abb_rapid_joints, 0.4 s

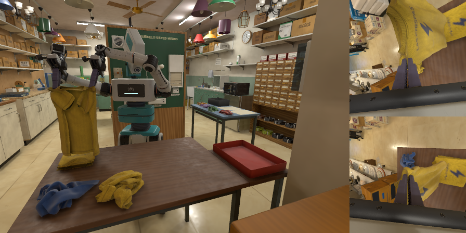R joints 123 58 -86 95 -78 83 113, 543 -257 1237, 56 27 -79, -75 -24 -62, 5. L joints 127 -7 -83 73 86 -99 3, 491 -94 1237, 63 5 -78, -75 -23 -62, 4. Torso joints 359. Base. Camera 1383 437 1306, -97 -9 -24, -9 100 0
T_ROB_R: MoveAbsJ [123.5,57.8,-86.2,95.1,-78.3,82.8,112.6], vmax, fine, tool0;
T_ROB_R: g_MoveTo 4.6;
T_ROB_L: MoveAbsJ [126.9,-6.9,-83.1,73.4,85.6,-98.9,3.4], vmax, fine, tool0;
T_ROB_L: g_MoveTo 4.1;
Set_torso [359.5];
Set_base [0.0,0.0,0.0];

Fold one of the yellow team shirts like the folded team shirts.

T_ROB_R: MoveAbsJ [123.3,58.2,-86.4,95.8,-78.6,82.3,112.8], vmax, fine, tool0;
T_ROB_R: g_MoveTo 0.0;
T_ROB_L: MoveAbsJ [126.7,-6.7,-83.4,74.0,85.6,-98.8,3.8], vmax, fine, tool0;
T_ROB_L: g_MoveTo 0.0;
Set_torso [398.1];
Set_base [-0.1,-0.1,0.0];
